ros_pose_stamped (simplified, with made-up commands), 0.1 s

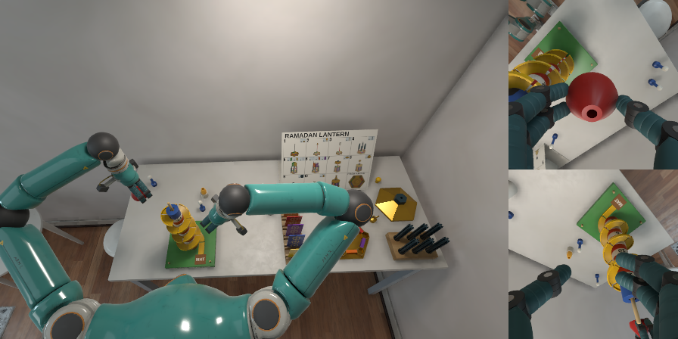R 333 -99 373, 28 28 -92, -69 72 1, 47, tips 0 -32 145, 12 32 146, -12 32 147. L 445 163 366, 2 -1 -100, 72 70 1, 47, tips 0 32 145, 12 -33 146, -12 -31 147. Base. Camera -16 -199 1112, 57 -2 -82, -6 -100 -1
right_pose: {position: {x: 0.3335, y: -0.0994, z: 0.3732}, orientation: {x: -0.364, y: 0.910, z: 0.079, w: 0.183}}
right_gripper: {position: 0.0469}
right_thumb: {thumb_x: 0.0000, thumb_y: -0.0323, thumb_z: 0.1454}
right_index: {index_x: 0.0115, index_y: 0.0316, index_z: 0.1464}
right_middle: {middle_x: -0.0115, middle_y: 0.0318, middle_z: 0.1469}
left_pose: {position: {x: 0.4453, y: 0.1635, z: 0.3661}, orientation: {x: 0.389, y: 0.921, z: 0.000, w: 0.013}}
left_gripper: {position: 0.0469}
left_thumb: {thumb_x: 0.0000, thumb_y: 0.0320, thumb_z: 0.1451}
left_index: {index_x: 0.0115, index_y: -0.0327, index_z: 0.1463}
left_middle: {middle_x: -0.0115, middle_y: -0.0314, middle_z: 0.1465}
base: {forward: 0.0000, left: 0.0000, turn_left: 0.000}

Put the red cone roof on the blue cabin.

right_pose: {position: {x: 0.3291, y: -0.1639, z: 0.3653}, orientation: {x: -0.420, y: 0.883, z: 0.088, w: 0.191}}
right_gripper: {position: 0.0478}
right_thumb: {thumb_x: 0.0000, thumb_y: -0.0325, thumb_z: 0.1454}
right_index: {index_x: 0.0115, index_y: 0.0317, index_z: 0.1463}
right_middle: {middle_x: -0.0115, middle_y: 0.0324, middle_z: 0.1469}
left_pose: {position: {x: 0.4155, y: 0.1376, z: 0.4111}, orientation: {x: 0.417, y: 0.909, z: -0.003, w: 0.009}}
left_gripper: {position: 0.0322}
left_thumb: {thumb_x: 0.0000, thumb_y: 0.0100, thumb_z: 0.1383}
left_index: {index_x: 0.0115, index_y: -0.0158, index_z: 0.1423}
left_middle: {middle_x: -0.0115, middle_y: -0.0135, middle_z: 0.1425}
base: {forward: 0.0000, left: 0.0001, turn_left: 0.000}
